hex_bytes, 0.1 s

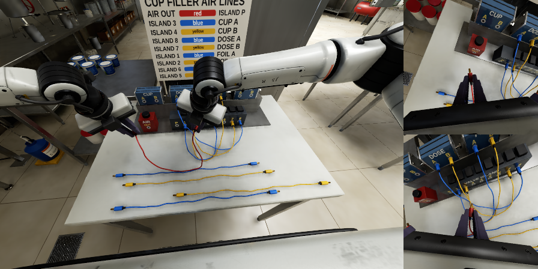R -20 374 347, -13 93 35, 91 25 -32, 13. L -252 375 328, 2 93 36, 85 -21 48, 13. Base. Head -5 50. Camera 1368, 0 77 64, 100 0 0

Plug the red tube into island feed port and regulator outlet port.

7A57048848447E277DFF98177F98487A07EB894FF5800800800800800
